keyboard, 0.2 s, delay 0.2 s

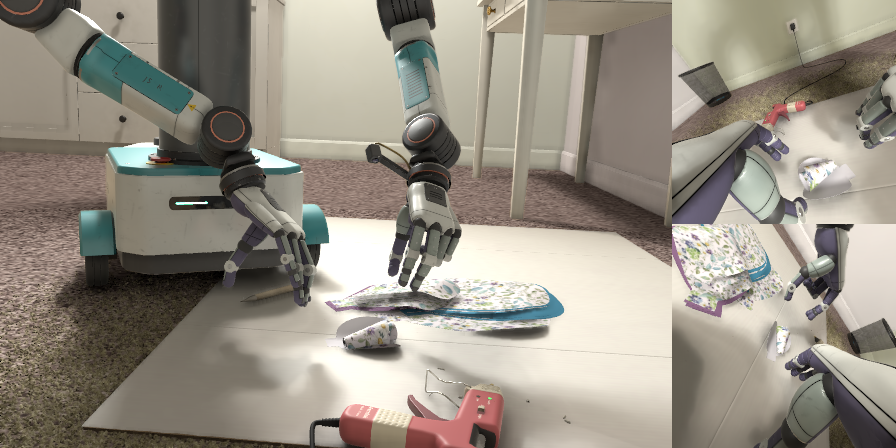R -85 267 879, -17 96 -22, 95 10 -30, 93, tips 15 -10 122, 21 104 119, 4 105 123, -13 105 119, -28 102 98. L 102 243 893, -29 95 -11, -21 5 98, 60, tips 15 -10 122, 24 -85 123, 6 -85 123, -9 -31 78, -19 -32 70. Camera 346, 1 19 98, 100 -4 0

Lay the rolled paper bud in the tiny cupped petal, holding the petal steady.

esc
